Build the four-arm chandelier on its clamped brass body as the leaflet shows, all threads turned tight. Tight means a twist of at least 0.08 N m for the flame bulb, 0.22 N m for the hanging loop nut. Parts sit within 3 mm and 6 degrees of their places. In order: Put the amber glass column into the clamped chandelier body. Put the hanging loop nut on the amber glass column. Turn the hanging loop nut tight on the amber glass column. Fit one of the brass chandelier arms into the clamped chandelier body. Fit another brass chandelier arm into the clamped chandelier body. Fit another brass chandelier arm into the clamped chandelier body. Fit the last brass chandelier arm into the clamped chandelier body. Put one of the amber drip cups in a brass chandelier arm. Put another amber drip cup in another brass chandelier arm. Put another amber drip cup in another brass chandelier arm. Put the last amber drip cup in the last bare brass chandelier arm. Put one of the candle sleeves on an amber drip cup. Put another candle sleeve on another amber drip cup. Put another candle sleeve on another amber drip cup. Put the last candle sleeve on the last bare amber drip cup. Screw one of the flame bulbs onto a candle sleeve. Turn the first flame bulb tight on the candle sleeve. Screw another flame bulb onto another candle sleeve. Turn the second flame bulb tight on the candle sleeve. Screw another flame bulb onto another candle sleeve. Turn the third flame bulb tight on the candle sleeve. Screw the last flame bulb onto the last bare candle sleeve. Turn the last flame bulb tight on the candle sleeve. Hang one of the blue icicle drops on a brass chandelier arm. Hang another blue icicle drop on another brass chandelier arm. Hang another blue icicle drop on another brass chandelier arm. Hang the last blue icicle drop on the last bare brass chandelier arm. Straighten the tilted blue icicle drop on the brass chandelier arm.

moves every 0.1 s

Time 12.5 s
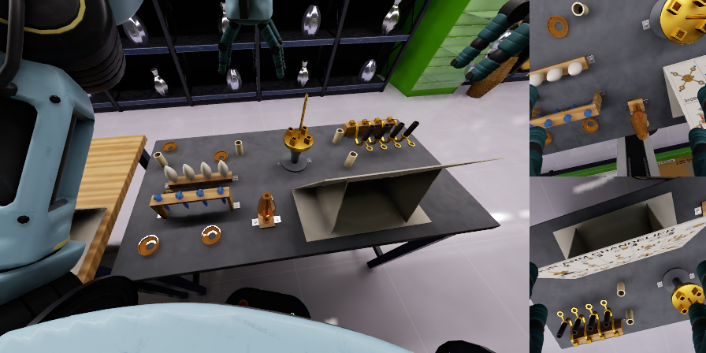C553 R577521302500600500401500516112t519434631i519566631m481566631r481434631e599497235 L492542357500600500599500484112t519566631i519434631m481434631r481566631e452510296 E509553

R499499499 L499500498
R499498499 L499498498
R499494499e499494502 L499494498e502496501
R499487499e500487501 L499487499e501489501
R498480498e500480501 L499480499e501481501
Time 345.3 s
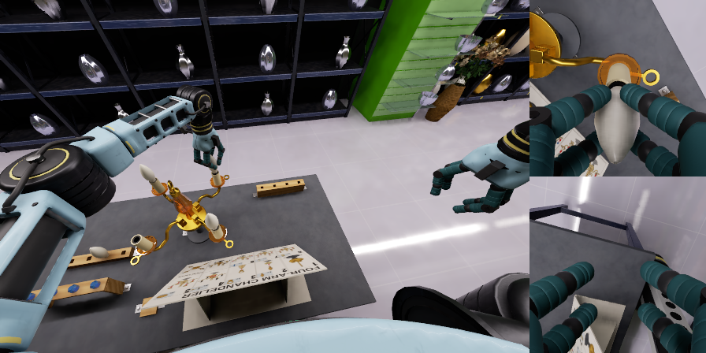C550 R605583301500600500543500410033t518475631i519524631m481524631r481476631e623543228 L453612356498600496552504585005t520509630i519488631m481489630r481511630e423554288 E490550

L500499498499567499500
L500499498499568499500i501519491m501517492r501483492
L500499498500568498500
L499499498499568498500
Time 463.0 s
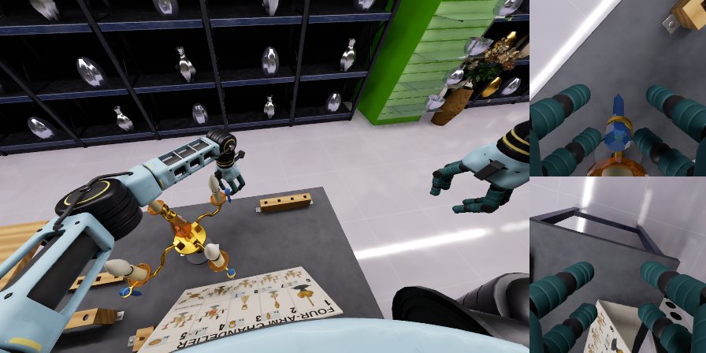C550 R604583301500600500543500410033t518475631i519524631m481524631r481476631e623543228 L466639349498600499581502442040t518528631i519472631m481478629r481522629e426571286 E490550

hold
Lt500502500i500498500m500495501r500506501
Lm500496500
Li500498500
hold
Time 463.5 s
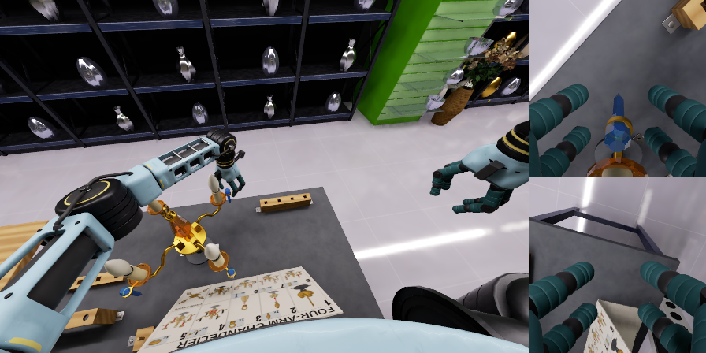C550 R604583301500600500543500410033t518475631i519524631m481524631r481476631e623543228 L466639349498600499581502442043t518530631i519471631m481470631r481530631e426571286 E490550

L499497498
L499487499
L500475499
L500463501
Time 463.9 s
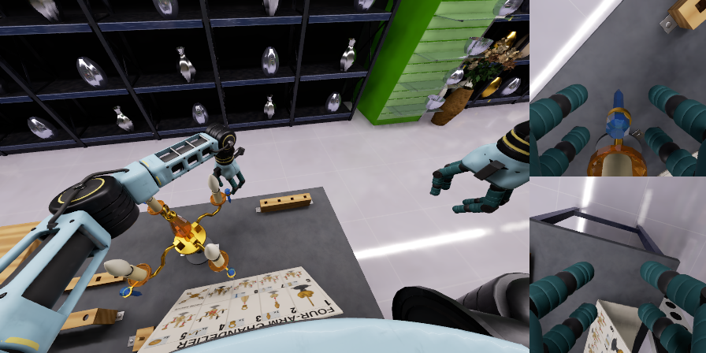C550 R604583301500600500543500410033t518475631i519524631m481524631r481476631e623543228 L466633349498600499581502442043t518530631i519470631m481470631r481530631e425569286 E490550

L499455502500499500500
L496447507499497500500
L491442510498493500500
L481442510496486501500
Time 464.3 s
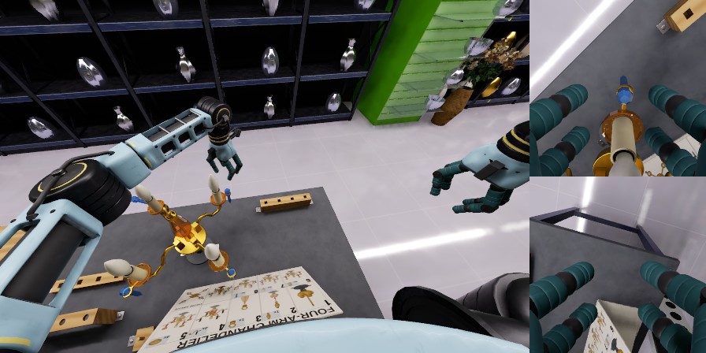C550 R605583301500600500543500410033t518475631i519524631m481524631r481476631e623543228 L465614352498600498584501446043t518530631i519470631m481470631r481530631e425561287 E490550

L470445506495480501500
L458452500494474500500
L450458494493470500500
L444467487492467499500
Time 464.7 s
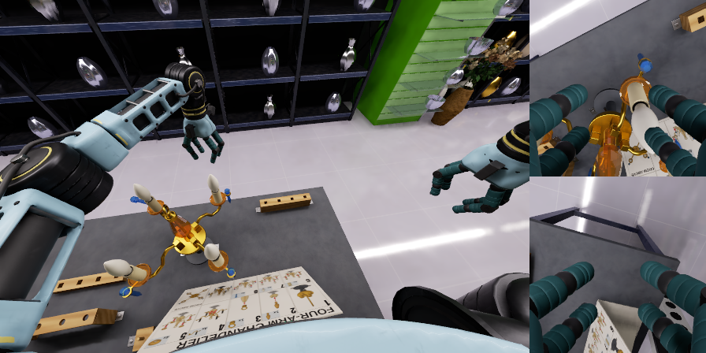C550 R604583301500600500543500410033t518475631i519524631m481524631r481476631e623543228 L450597352500600490597498476043t518530631i519470631m481470631r481530631e422553287 E490550

L441474483491464498500
L438480480491462497500
Re500499502 L437486478491461496500e461493482
L437492476492460495500e457495477
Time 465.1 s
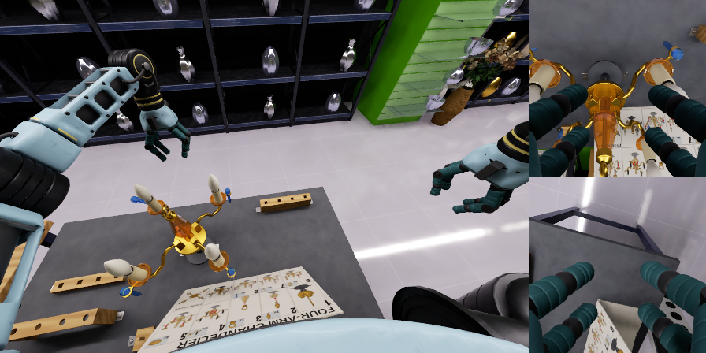C550 R605583301500600500543500410033t518475631i519524631m481524631r481476631e623543228 L429590346511598482597493523043t518530631i519470631m481470631r481530631e409550282 E490550

L436497475492459494500e458498474
L436503474493459492500
L437509475494460492500
L439516476496462492500
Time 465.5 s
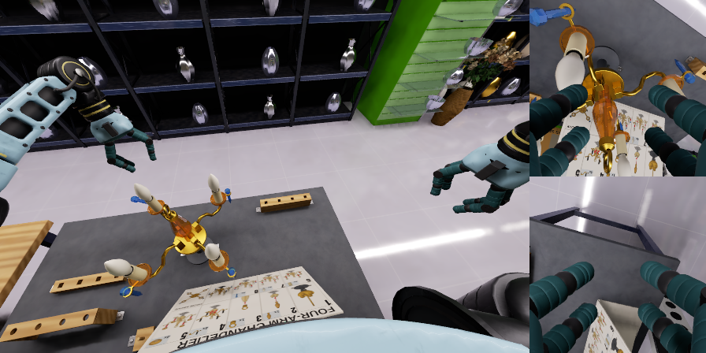C550 R605583301500600500543500410033t518475631i519524631m481524631r481476631e623543228 L407592338529594485572489568043t518530631i519470631m481470631r481530631e393551272 E490550

L441524478497463492500
L445532481498465492500
L451540485499468492500
L459546490500472493500
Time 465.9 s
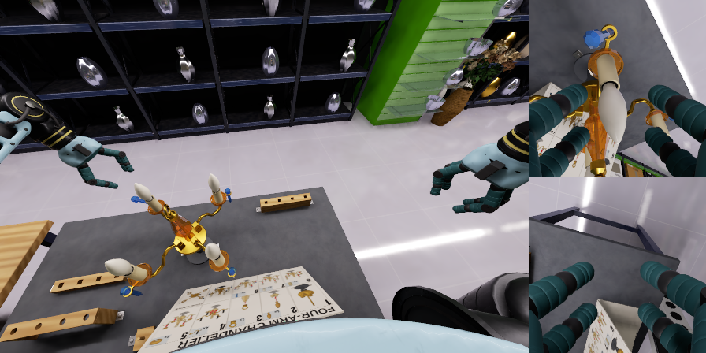C550 R605583301500600500543500410033t518475631i519524631m481524631r481476631e623543228 L388604332543590498536485592044t518530631i519470631m481470631r481530631e383557260 E490550

L467549495501476495500
L478543498501482497500
L487532500501488498500
L494518501
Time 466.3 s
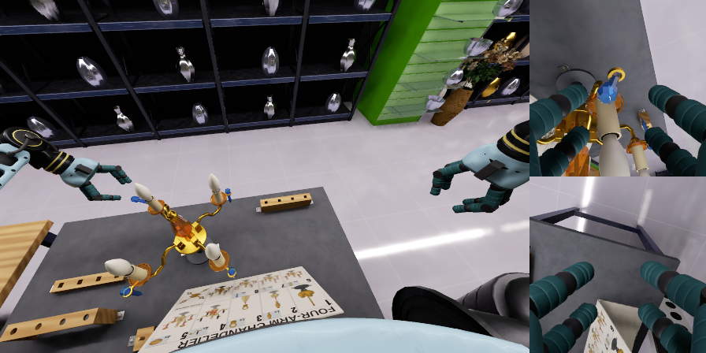C550 R605583301500600500543500410033t518475631i519524631m481524631r481476631e623543228 L381618332547588508515483597044t518530631i519470631m481470631r481530631e382563256 E490550

hold
hold
L501500499
hold
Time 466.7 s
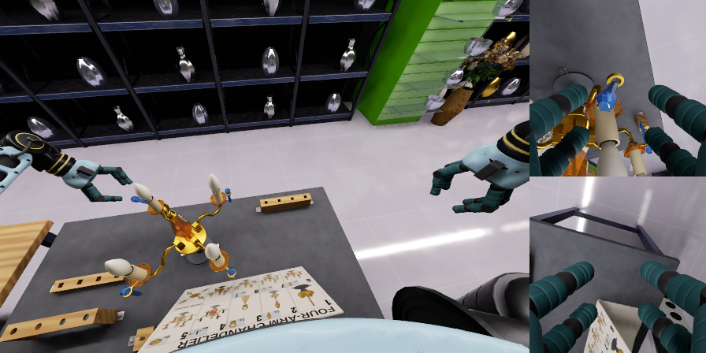C550 R605583301500600500543500410033t518475631i519524631m481524631r481476631e623543228 L380619332546588508515483597044t518530631i519470631m481470631r481530631e382563256 E490550

L500501498501499500500t500495500i500505500m500505500r500495500
L500506495505498500500
L500511491509497500500m500505500
L501516490511497500500t500496499i500505499m500505499r500495499
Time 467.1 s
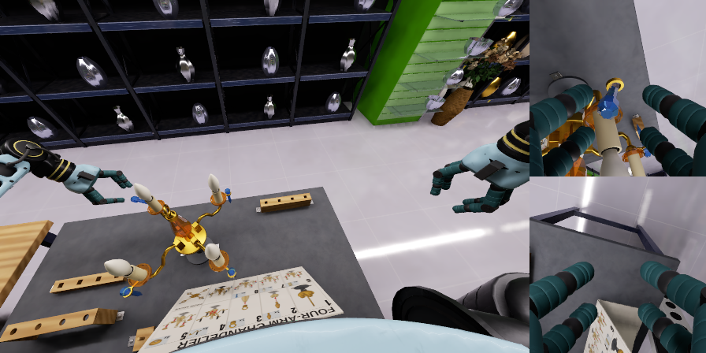C550 R605583301500600500543500410033t518475631i519524631m481524631r481476631e623543228 L380622331546588516512477596035t518525631i519475631m481474631r481526631e379564251 E490550

L502517491510498500500t500499500i500501500m500501500r500499500
L504517495m500501500
L506515499503499500500
L507514502
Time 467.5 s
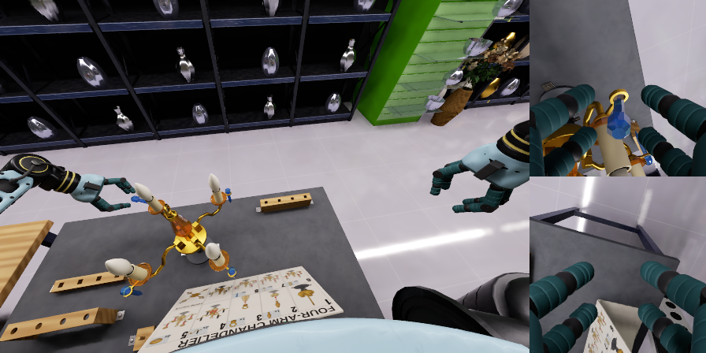C550 R605583302500600500543500410033t518475631i519524631m481524631r481476631e623543229 L382628330545586523511470595033t518525631i519476631m481476631r481524631e377566245 E490550

L507511503
L504507501
hold
hold
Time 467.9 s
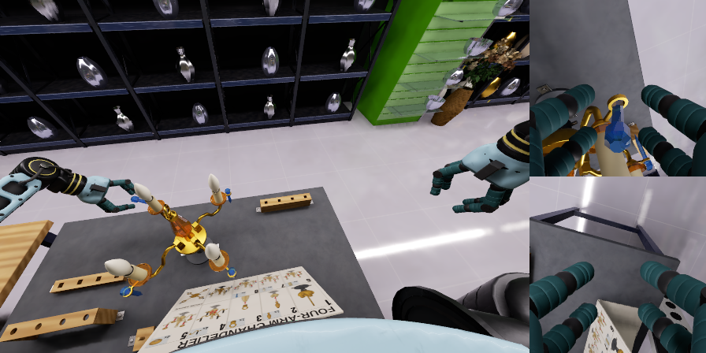C550 R605583301500600500543500410033t518475631i519524631m481524631r481476631e623543228 L383631331545586523510470595033t518525631i519476631m481476631r481525631e378567246 E490550

hold
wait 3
L501499499
L502499499
hold
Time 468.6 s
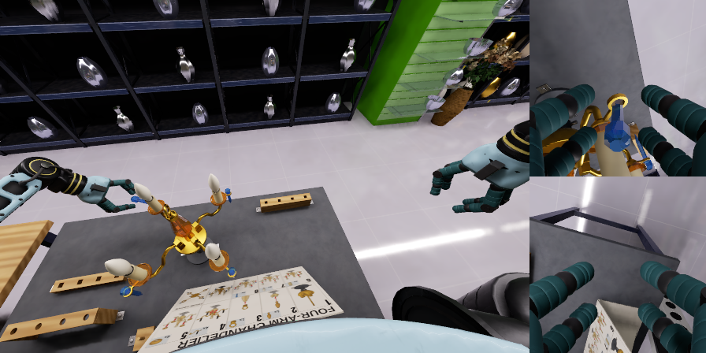C550 R605583301500600500543500410033t518475631i519524631m481524631r481476631e623543228 L383631331545586523510470595033t518525631i519476631m481476631r481525631e378567246 E490550

hold
hold
Lt500494500i500506500m500506500r500495500
Lt500498500i500502500m500502500r500498500
Lt500495498i500508498m500507498r500493498
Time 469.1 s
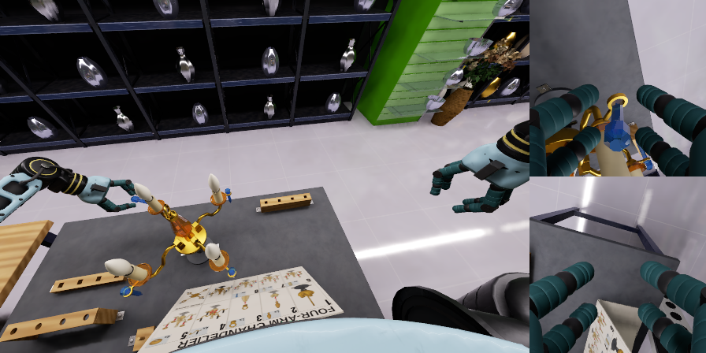C550 R605583301500600500543500410033t518475631i519524631m481524631r481476631e623543228 L383631331545586523510470595027t518521631i519479631m481479631r481522631e378567246 E490550

Lt500494500i500505500m500505500r500496500
Lt500495500
Lt500497501i500503501m500503501r500497501
Lt500497500i500503500m500503500r500496500
Lm500503500r500499500
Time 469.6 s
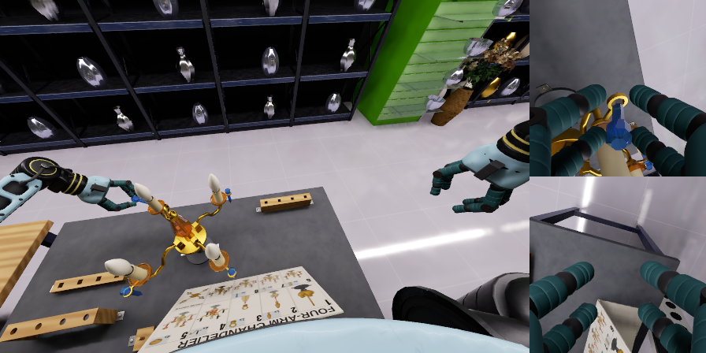C550 R605583301500600500543500410033t518475631i519524631m481524631r481476631e623543228 L383631331545586523510470595014t518515631i519485631m481483631r481518631e378567246 E490550

Lt500497499i500504499m500504499r500496499
Lt500495498i500508497m500509497r500491497
Li500508497m500509497
Lt500495498i500507497m500511496r500489496
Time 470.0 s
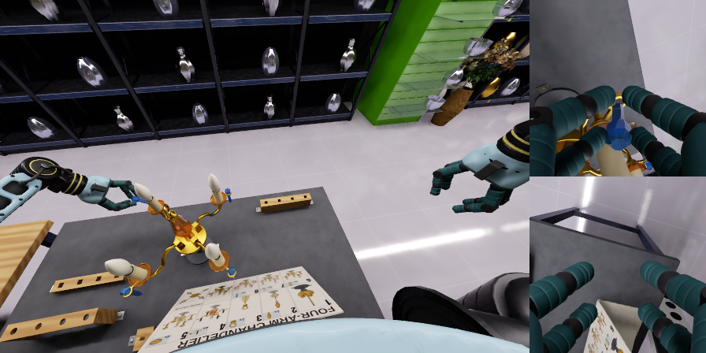C550 R605583301500600500543500410033t518475631i519524631m481524631r481476631e623543228 L383631331545586523510470595002t518510629i519492629m481485631r481517631e378567246 E490550

hold
Lt500505502i500493503m500501500r500497500
Lm500502500r500496500
Lt500505502r500495500
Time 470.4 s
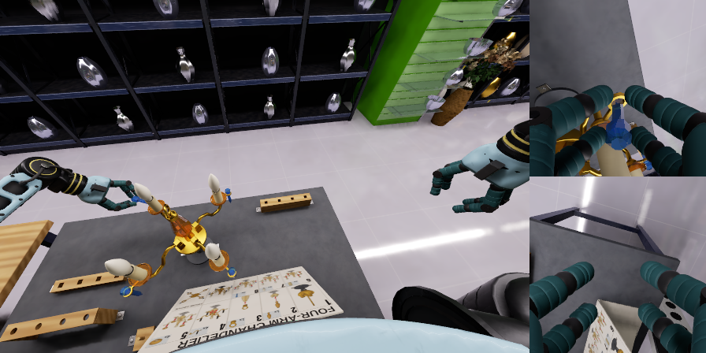C550 R605583301500600500543500410033t518475631i519524631m481524631r481476631e623543228 L383631331545586523510470595009t518513631i519488630m481484632r481517632e378567246 E490550

Li500497501
L502498501498500504500m500504499r500494499
L505496502495500509500m500505499r500494499
L508495503493501513500r500494499
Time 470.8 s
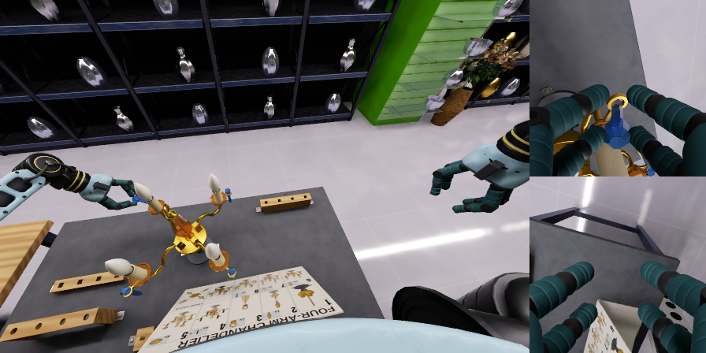C550 R605583302500600500543500410033t518475631i519524631m481524631r481476631e623543228 L384630331540590519512474596012t518514631i519486631m481483632r481516632e378567246 E490550

L509495504492501514500m500506498r500494498
L509497504492500514500m500507498r500493498
L509498504492500514500
L510500504492500514500m500508498
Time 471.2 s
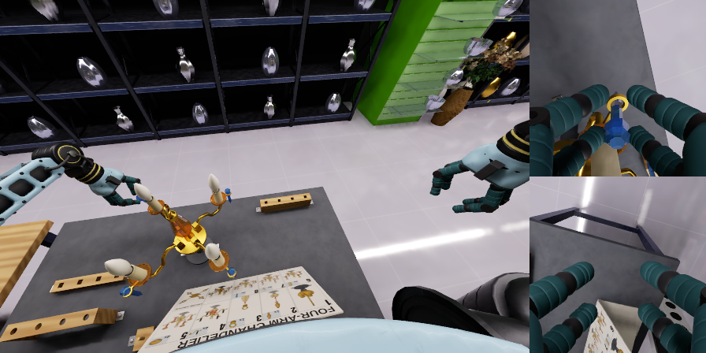C550 R605583301500600500543500410033t518475631i519524631m481524631r481476631e623543228 L387629333523597510516486598012t518514631i519486631m481483632r481516632e379565251 E490550

L509502504492500514500r500493497
L509506503492500514500m500509497r500492497
L508508503493501514500
L506511502495501510500m500510497r500492497
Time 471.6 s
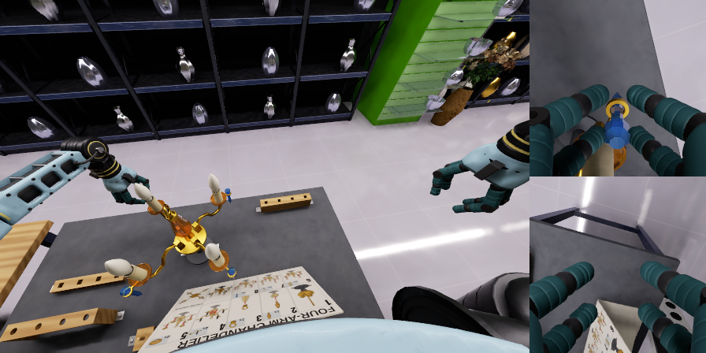C550 R605583301500600500543500410033t518475631i519524631m481524631r481476631e623543228 L390632334506600501518498598012t518514631i519486631m481483632r481516632e383565257 E490550

L503513500497500506500m500510496
L501514499r500491496
L501514498m500511496
L500511499500500501500r500490496
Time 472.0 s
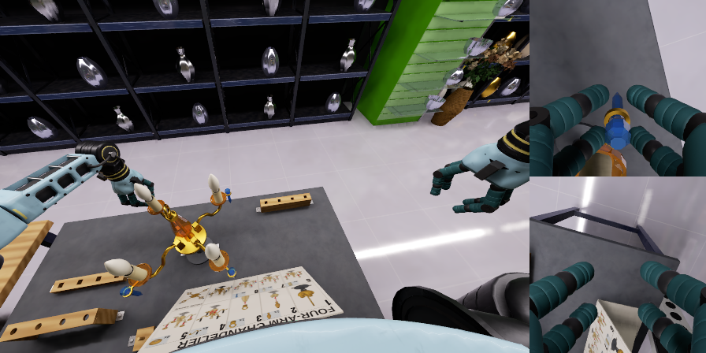C550 R605583301500600500543500410033t518475631i519524631m481524631r481476631e623543228 L390637334503600499518501598012t518514631i519486631m481484632r481516632e385566260 E490550

L500509499m500511496
Lr500489496
hold
Lm500512496
Lm500512495r500488495
hold
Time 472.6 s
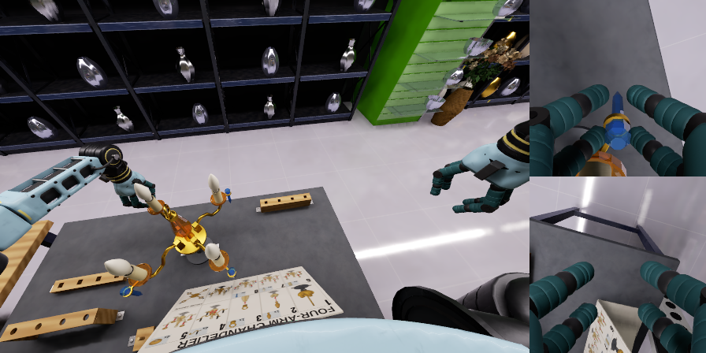C550 R605583301500600500543500410033t518475631i519524631m481524631r481476631e623543228 L390639334502600499518501598012t518514631i519486631m481484631r481516631e385567260 E490550

Lm500513495
L500500499r500487495
hold
L500501499
Lm500514495r500486495
hold
Lr500485495
hold
Lm500515494
Lt500513500i500487500m500502496r500498497
Lt500517500i500483500m500495497r500505498
Lm500492498r500508498
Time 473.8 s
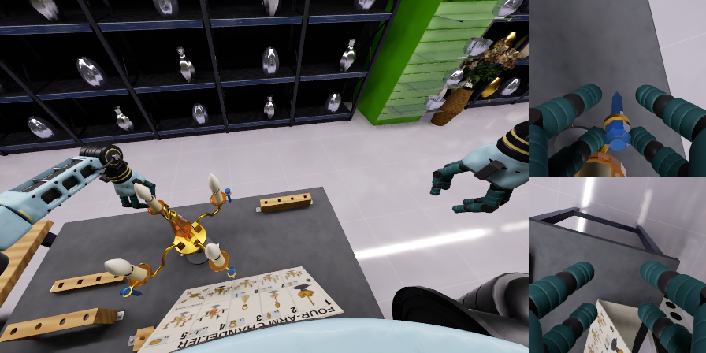C550 R605583301500600500543500410033t518475631i519524631m481524631r481476631e623543228 L390639334502600499518501598031t518524631i519477631m481483630r481517630e385567260 E490550

Lm500490499r500510499
Lm500490501r500510501
Lm500492502r500508501
hold
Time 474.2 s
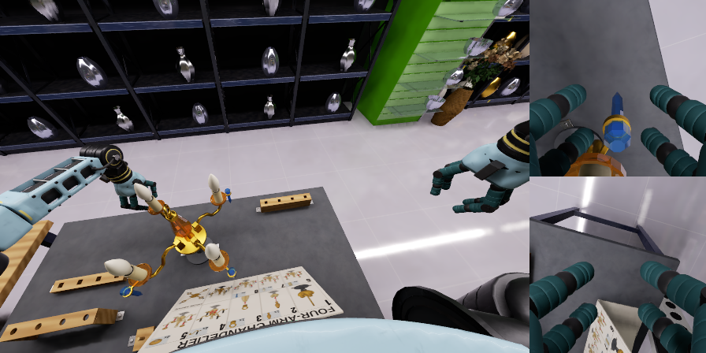C550 R605583301500600500543500410033t518475631i519524631m481524631r481476631e623543228 L390639334502600499518501598046t518531631i519469631m481472630r481528630e385567260 E490550

Lm500497501r500503501
hold
hold
L499487499t500512500i500488500m500487500r500512500
L498474498r500512500
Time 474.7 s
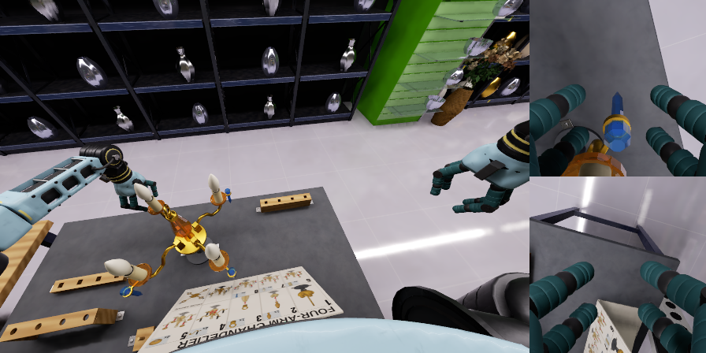C550 R605583301500600500543500410033t518475631i519524631m481524631r481476631e623543228 L390638334502600499518501598050t518533631i519467631m481467631r481533631e385567260 E490550

L493464492500498500500
L487460484500495500500r500505500
L478458473500489500500m500498500
L471458465500485500500
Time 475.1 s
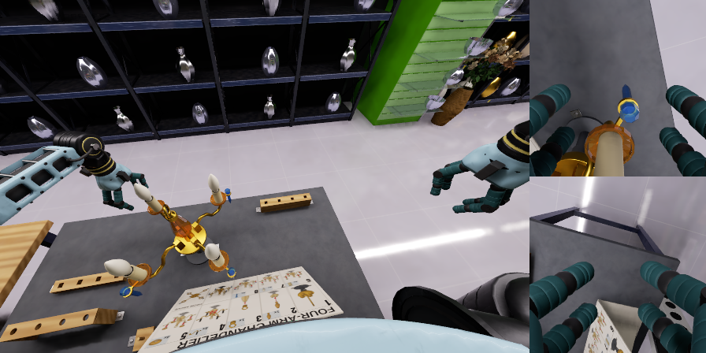C550 R605583301500600500543500410033t518475631i519524631m481524631r481476631e623543228 L386624330502600500512500599069t518543631i519458631m481457631r481542631e380562254 E490550

L466459460500481500500
L464460458499478500500
L464461458499477500500
L464463458499476500500
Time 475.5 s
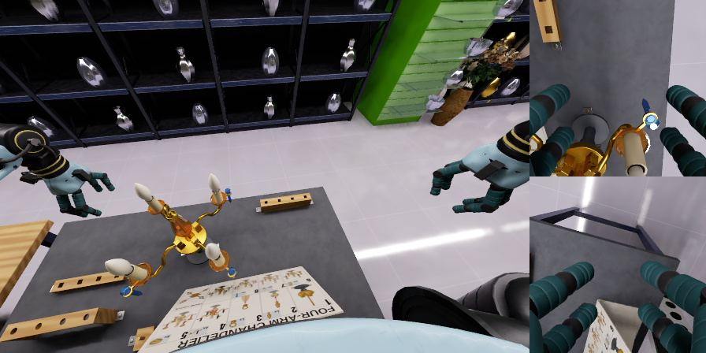C550 R605583301500600500543500410033t518475631i519524631m481524631r481476631e623543228 L374610316501600501487500599069t518543631i519457631m481457631r481543631e374556239 E490550

L464464457499477500500
L463464456499477500500
L462465456499479501500
L463466458499481501500
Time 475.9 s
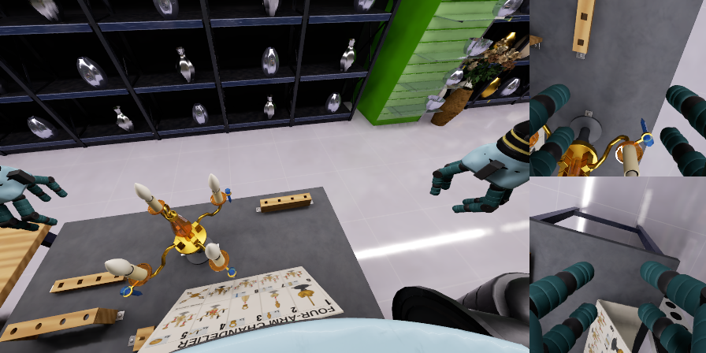C550 R605583302500600500543500410033t518475631i519524631m481524631r481476631e623543229 L361597301501600501460499592069t518543631i519457631m481457631r481543631e371552225 E490550

L469472464499486500500
L477478473499491500500
L487487484
hold
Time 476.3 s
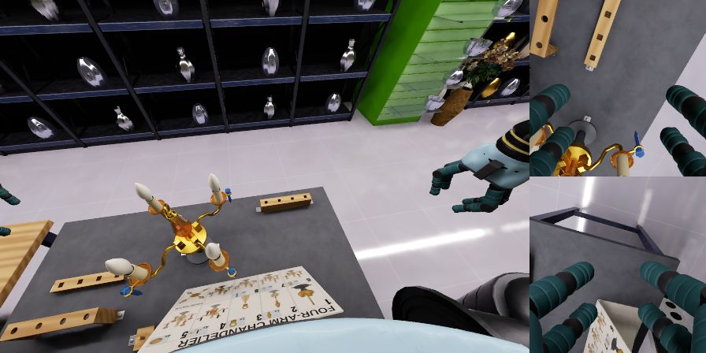C550 R605583302500600500543500410033t518475631i519524631m481524631r481476631e623543229 L352589291500600501448500586069t518543631i519457631m481457631r481543631e371550219 E490550

hold
hold
hold
hold
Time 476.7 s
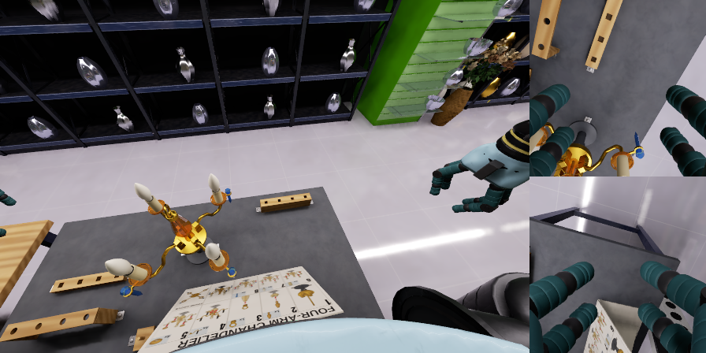C550 R605583302500600500543500410033t518475631i519524631m481524631r481476631e623543229 L351588291500600500448500585069t518543631i519457631m481457631r481543631e371550219 E490550

hold
hold
hold
hold
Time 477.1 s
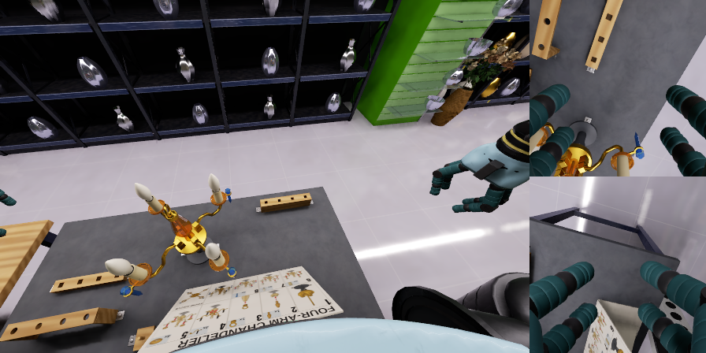C550 R605583302500600500543500410033t518475631i519524631m481524631r481476631e623543229 L351588291500600500448500585069t518543631i519457631m481457631r481543631e371550219 E490550

hold
hold
hold
hold
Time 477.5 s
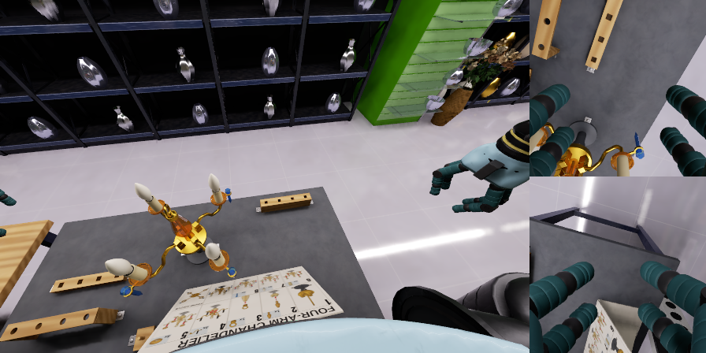C550 R605583302500600500543500410033t518475631i519524631m481524631r481476631e623543229 L351588291500600500448500585069t518543631i519457631m481457631r481543631e371550219 E490550

done
